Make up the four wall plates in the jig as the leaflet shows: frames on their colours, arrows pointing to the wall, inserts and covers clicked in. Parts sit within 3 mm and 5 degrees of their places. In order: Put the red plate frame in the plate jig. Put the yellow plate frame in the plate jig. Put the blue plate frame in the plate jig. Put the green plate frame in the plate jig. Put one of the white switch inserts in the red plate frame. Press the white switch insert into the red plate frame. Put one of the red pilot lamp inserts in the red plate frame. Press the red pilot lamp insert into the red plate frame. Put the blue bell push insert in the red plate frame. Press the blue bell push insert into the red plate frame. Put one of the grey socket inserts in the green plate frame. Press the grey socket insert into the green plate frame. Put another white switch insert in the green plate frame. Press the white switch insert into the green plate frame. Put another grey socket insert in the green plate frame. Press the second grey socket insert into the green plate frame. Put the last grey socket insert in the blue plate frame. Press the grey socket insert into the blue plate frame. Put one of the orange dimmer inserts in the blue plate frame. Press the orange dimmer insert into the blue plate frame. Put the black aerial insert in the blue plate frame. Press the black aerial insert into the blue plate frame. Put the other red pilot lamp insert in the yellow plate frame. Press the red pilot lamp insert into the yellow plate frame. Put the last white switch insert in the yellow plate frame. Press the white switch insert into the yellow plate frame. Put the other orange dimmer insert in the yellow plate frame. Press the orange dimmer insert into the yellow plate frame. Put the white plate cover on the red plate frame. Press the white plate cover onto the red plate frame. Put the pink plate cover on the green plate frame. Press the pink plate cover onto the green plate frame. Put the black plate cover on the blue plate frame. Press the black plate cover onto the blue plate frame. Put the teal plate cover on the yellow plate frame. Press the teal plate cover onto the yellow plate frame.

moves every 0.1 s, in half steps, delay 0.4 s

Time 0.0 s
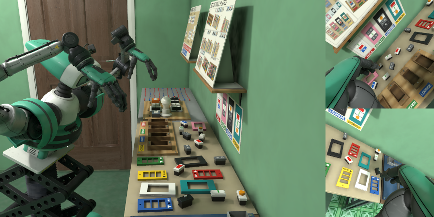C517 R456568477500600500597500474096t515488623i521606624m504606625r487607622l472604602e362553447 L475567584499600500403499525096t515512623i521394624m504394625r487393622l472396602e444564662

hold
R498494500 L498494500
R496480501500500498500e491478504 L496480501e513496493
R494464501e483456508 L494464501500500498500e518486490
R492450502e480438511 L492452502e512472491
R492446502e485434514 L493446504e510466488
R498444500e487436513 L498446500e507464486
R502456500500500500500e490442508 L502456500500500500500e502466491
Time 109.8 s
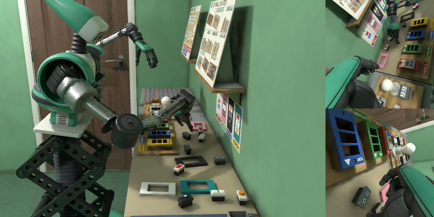C517 R528623575541587527447499585040t515509624i515585625m507543574r490540566l478539559e470592480 L473563657501600500426500567096t515512623i521394624m504394625r487393622l472396602e383552687

R498526502498502500500t500504500
R498532502t500504500i500495500
R500530500t499504500i500495500
R500524500t500504500i500495500
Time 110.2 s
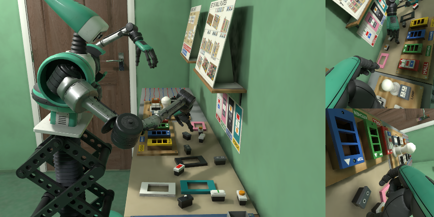C517 R528623575541587527447499585038t515509624i515583625m507543574r490540566l478539559e471592480 L473563657501600500426500567096t515512623i521394624m504394625r487393622l472396602e383552687

R500514500t500504500i500495500
R500506500t500504500i500496500
Rt500504500i500496500
Rt500503500i500497500
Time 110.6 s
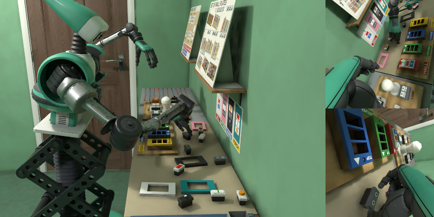C517 R527630575541587525447500585030t515514624i515576625m507543574r490540566l478539559e469594481 L473563657501600500426500567096t515512623i521394624m504394625r487393622l472396602e383552687

Rt501507499i501493499m500500498r500500498l501500498
Rt501511498i501489498m500500497r500500497
Rm500500497r500500497l501500497
Rt501512498i502487497m500500497r500500497
Rm500500497r500500497l500500498
Ri502488498m500500497r500500497l500500498
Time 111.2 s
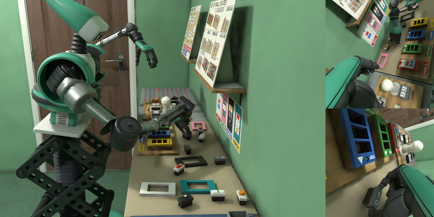C517 R528631575542587526447500585025t515518624i515573625m507543573r490540565l479540558e469594481 L473563657501600500426500567096t515512623i521394624m504394625r487393622l472396602e383552687

R500492500
R498482500i501488498m500500497r500500497l500501498
R494464504500504498500
R484450511500508500500m500500497r500501498l500501498
R459442528502520500500
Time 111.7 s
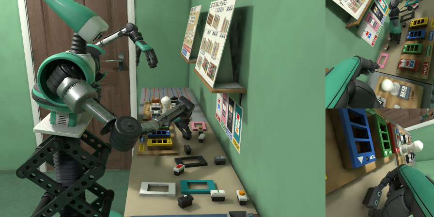C517 R528631575542587526447500585024t515518624i515572625m507543568r490540561l479540555e469594481 L473563657501600500426500567096t515512623i521394624m504394625r487393622l472396602e383552687

R434448545500534500500
R409466562500546500500m500501499r499501499l500501499
R399484570500552500500
R411498562502546500500
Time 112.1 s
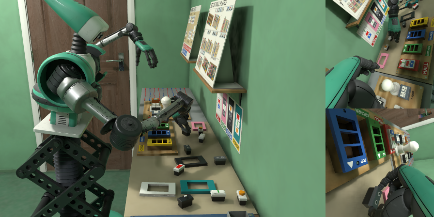C517 R526625576543587524450500587024t515518624i515572625m507543565r490540558l479541553e470593480 L473563657501600500426500567096t515512623i521394624m504394625r487393622l472396602e383552687

R436502547502536500500m500501499r500502499
R465506527502522500500
R486504509
R496502500
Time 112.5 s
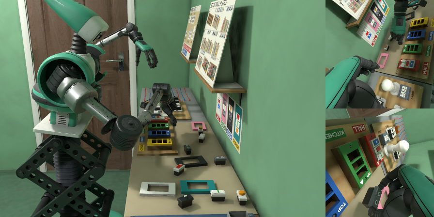C517 R509617587548587510478501598025t515518624i515572625m507544563r490541557l478542552e470594482 L473563657501600500426500567096t515512623i521394624m504394625r487393622l472396602e383552687

R500500500500500500500
hold
R500500500
hold
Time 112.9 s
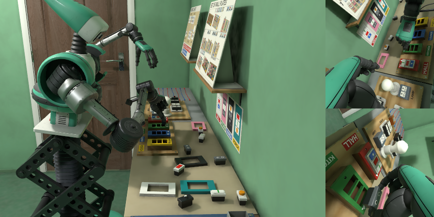C517 R500618594550587502495500600025t515518624i515572625m507545563r490543556l478542551e469599489 L473563657501600500426500567096t515512623i521394624m504394625r487393622l472396602e383552687

R500504500
R500508500
R500508500498500502500
R500508500
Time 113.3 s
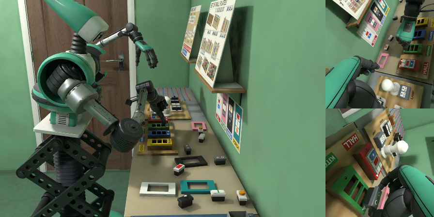C517 R500618594550587502495500600025t515518624i515572625m507545563r490543556l478542551e469599489 L473563657501600500426500567096t515512623i521394624m504394625r487393622l472396602e383552687

R500508500500500500500
R500510500
R500510498
R500510500
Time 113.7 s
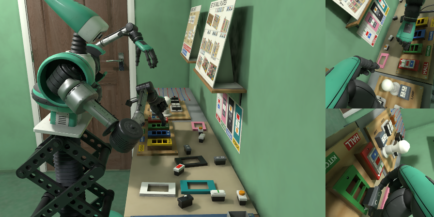C517 R500620594549587502495501600025t515518624i515572625m507545563r490543556l478542551e469599489 L473563657501600500426500567096t515512623i521394624m504394625r487393622l472396602e383552687

R500510500
R500508500
R500508498
R500508500
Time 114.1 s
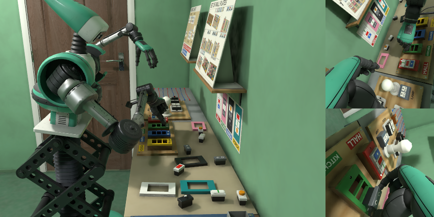C517 R500622594550587502495500600025t515518624i515572625m507545563r490543556l478542551e468600489 L473563657501600500426500567096t515512623i521394624m504394625r487393622l472396602e383552687

R500506500
hold
hold
hold
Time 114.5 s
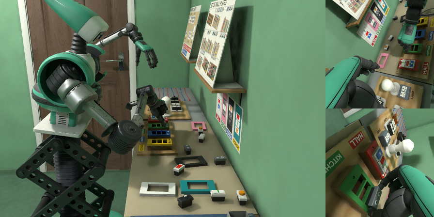C517 R500624594550587502495500600025t515518624i515572625m507545563r490543556l478542551e467600488 L473563657501600500426500567096t515512623i521394624m504394625r487393622l472396602e383552687

hold
R500502500t500506499i500494499
R500504500t499500500i500499500
Rt500499500i500501500
R500498500t500499500i500502500
R500488498t500498500i500502500
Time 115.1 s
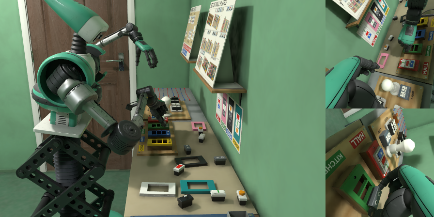C517 R500624594550587502495500600025t515518624i515572625m507545563r490543556l478542551e467601488 L473563657501600500426500567096t515512623i521394624m504394625r487393622l472396602e383552687

R500478498500500502500t500497500i500503500
R502474494498500508500t500492500i500509500m500499504r500498503l501498502
R505478488495502518500i500509500m500499506r500497504l500499503
R511486472488504544500t500496500m500500506r500498506l500498506
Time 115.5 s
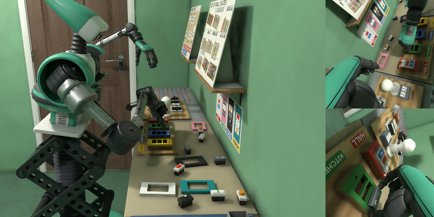C517 R500625594550587502495501600028t515516624i515574626m507545563r490543556l478542551e467601488 L473563657501600500426500567096t515512623i521394624m504394625r487393622l472396602e383552687

R514492461483504565500m500500506r500499504
R512496462485502563500i500501500m500500505l500500503
R507504472490502548500m500499504r500500502l501500502
R505520486495502526500r500500502
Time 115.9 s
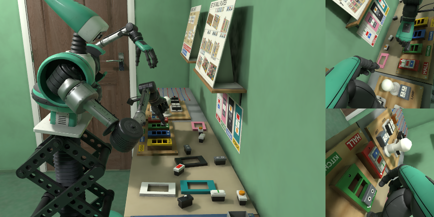C517 R501620592541591499496503600039t515509624i515583626m507544567r490541559l478540554e469599489 L473563657501600500426500567096t515512623i521394624m504394625r487393622l472396602e383552687

R500532494r500500502
R498536498r500500502l500500501
R500546496r500500502
R500546496i501502501
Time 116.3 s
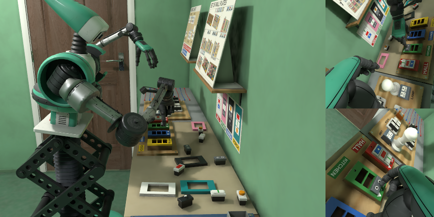C517 R501621585502599490496510599040t515509624i515584626m507543573r490540563l478540558e473595492 L473564657501600500426500567096t515512623i521394624m504394625r487393622l472396602e383552687

Ri502504501
Ri502505501
Ri502506501
R500542494i502507502
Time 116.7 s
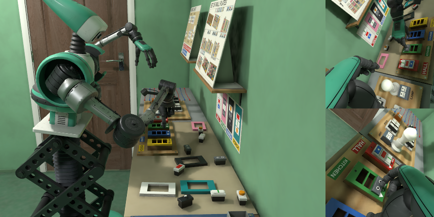C517 R501622585501600494496506600038t515509624i514582624m507543574r490540566l478539559e472596491 L472563657501600500426501567096t515512623i521394624m504394625r487393622l472396602e383551687

hold
R500536494i502508502
R500514494
R500492496i502508501
R500484500i502507501
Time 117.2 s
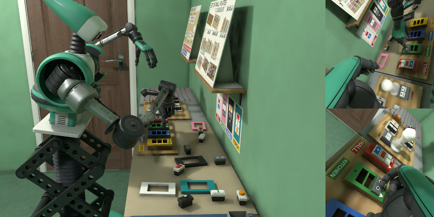C517 R501623585501600496496504600039t515509624i514582624m507543574r490540566l478539559e471597491 L472563657501600500426500567096t515512623i521394624m504394625r487393622l472396602e383552687

R506480500494500498500i501503500
R522478491498506494500i499496499
R543474482501510488500i499495499
R569478473503516484500i499496499
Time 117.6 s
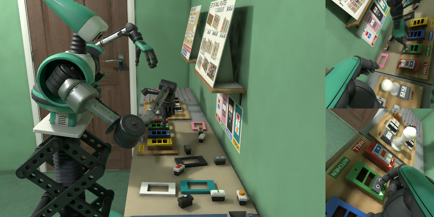C517 R502622584500600492496508600041t515509624i516587626m507543574r490540566l478539559e472596491 L473564657501600500426500567096t515512623i521394624m504394625r487393622l472396602e383552687

R589486468505522480500
R604496462505526476500
R606502462503526472500e501488478
R602512464503526472500
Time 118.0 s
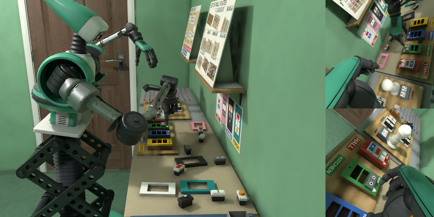C517 R506617582504599491500509600041t515509624i516586625m507543574r490540566l478539559e474593491 L473563657501600500426501567096t515512623i521394624m504394625r487393622l472396602e383552687

R594520466501524476500
R573530473501520482500
R553534482501514486500
R528528491500508490500
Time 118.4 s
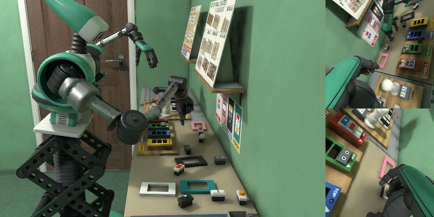C517 R527615575518598492518505598040t515509624i515585625m507543574r490540566l478539559e474591487 L473563657501600500426500567096t515512623i521394624m504394625r487393622l472396602e383552687

R512516497
R502508498
hold
hold
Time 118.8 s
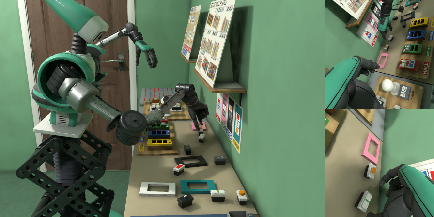C517 R544621569530595489533501594040t515509624i515585625m507543574r490540566l478539559e473591486 L473563657501600500426500567096t515512623i521394624m504394625r487393622l472396602e383552687

hold
R498514502498500500500t500505500i500494500
R498528502
R498534502i500494500
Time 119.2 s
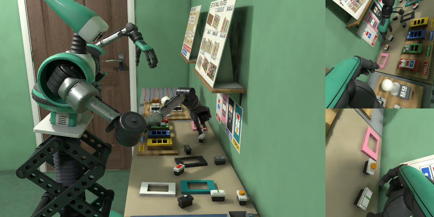C517 R545623569532594489534500594040t515509624i515585625m507543574r490540566l478539559e473592486 L473563657501600500426500567096t515512623i521394624m504394625r487393622l472396602e383552687

R500530500t500503500i500495500
R500524500t500503500i500495500
R498516500t500504500i500496500
Rt500504500i500496500
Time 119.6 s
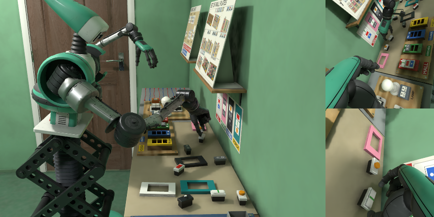C517 R545626569532594488534501594034t515512624i515580625m507543574r490540566l478539559e472593487 L473563657501600500426500567096t515512623i521394624m504394625r487393622l472396602e383552687

Rt500504500i500496500
R500500500t500501500i499500500
Rt500505499i500496499r500500499l500500499
Rt501509499i501491499m500500497r500500497l500500497
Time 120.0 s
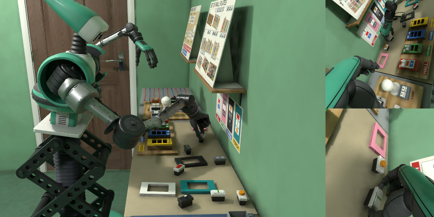C517 R545631569532594488534501594027t515516624i515574625m507543574r490540566l478539559e471595487 L473563657501600500426500567096t515512623i521394624m504394625r487393622l472396602e383552687

Rt501511498i502489498l501500497
Rm500500497r500500497
Rt501512498i501488498m500500497r500500497l501501498
R500498500m500500497r500500497l501501498
R500492500m500500497r500500497l500500498
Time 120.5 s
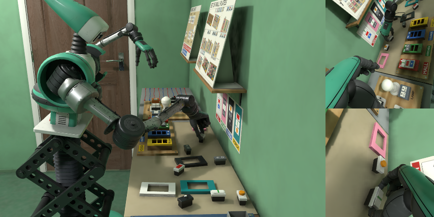C517 R545631569532594488534501594025t515518624i515573625m507543573r490540565l478539558e471595487 L473563657501600500426500567096t515512623i521394624m504394625r487393622l472396602e383552687

R500484500m500500497r500500497l500500498
R494468502
R486456507500498500500m500500497r500501498l500501498
R463444518500492500500
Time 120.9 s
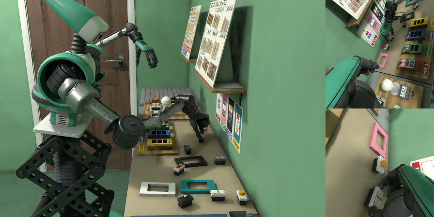C517 R545631569532594488534501594024t515518624i515572625m507543569r490540561l479540555e471595487 L473563657501600500426500567096t515512623i521394624m504394625r487393622l472396602e383552687

R441440529500486500500
R414446540500480500500m500501499r499501499l500501499
R394460550500476502500
R380480555500474502500
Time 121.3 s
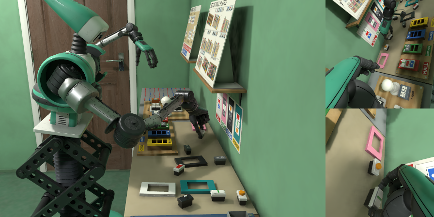C517 R544625570532594488533500594024t515518624i515572625m507543565r490540558l479540553e472593486 L473563657501600500426500567096t515512623i521394624m504394625r487393622l472396602e383552687

R377492557500474502500t500512499m500501499r500501499
R384504555500474500500e497512516
R394510552500476500500
R416514540500482502500
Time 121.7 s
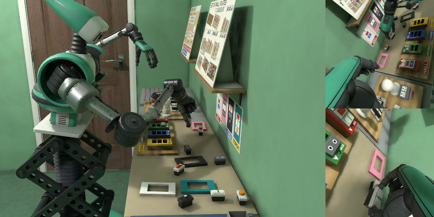C517 R527614578534594493521500598025t515518624i515572625m507544563r490541557l478542551e472593486 L473563657501600500426500567096t515512623i521394624m504394625r487393622l472396602e383552687

R441516527500486502500
R467512515
R486508505
R496504502
